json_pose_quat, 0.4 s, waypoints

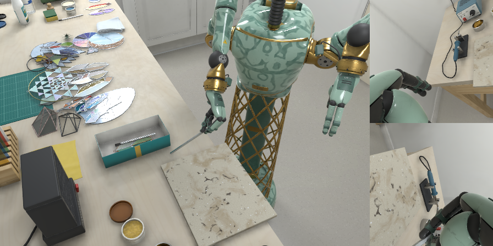R 474 -97 169, 38 -38 -85, 71 70 0, 0, tips 3 38 102, 16 39 103, 6 38 53. L 416 204 266, 0 0 -100, -100 0 0, 81, tips 13 10 103, 18 -89 104, 3 -89 105. Camera 1049 79 791, -66 -27 -70, -36 93 -3
{"right": {"position": [0.474, -0.097, 0.169], "rotation": [0.257, 0.373, 0.885, -0.106], "gripper": 0.000, "thumb": [0.003, 0.038, 0.102], "index": [0.016, 0.039, 0.103], "middle": [0.006, 0.038, 0.053]}, "left": {"position": [0.416, 0.204, 0.266], "rotation": [0.000, 0.707, -0.707, -0.001], "gripper": 0.081, "thumb": [0.013, 0.010, 0.103], "index": [0.018, -0.089, 0.104], "middle": [0.003, -0.089, 0.105]}}

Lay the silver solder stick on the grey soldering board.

{"right": {"position": [0.429, -0.051, 0.079], "rotation": [0.112, 0.383, 0.916, -0.046], "thumb": [0.014, 0.048, 0.098], "index": [0.017, 0.030, 0.098], "middle": [0.006, 0.038, 0.052]}, "left": {"position": [0.417, 0.204, 0.266]}}
